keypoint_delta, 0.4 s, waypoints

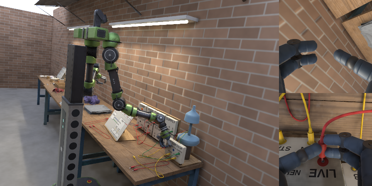R 299 713 1566, 12 99 8, -64 2 77, 2, tips 0 -14 127, 12 5 131, -12 5 131. L -354 388 2359, 64 66 39, -77 55 34, 24, tips 0 21 130, 12 -20 131, -12 -20 131. Base. Camera 808, 2 19 98, 99 -13 0

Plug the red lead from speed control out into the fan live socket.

R513500509498500503504500496t500517489i500483488m500484488 L500500500504497498497502501t500500500i500500500m500500500 B500501500
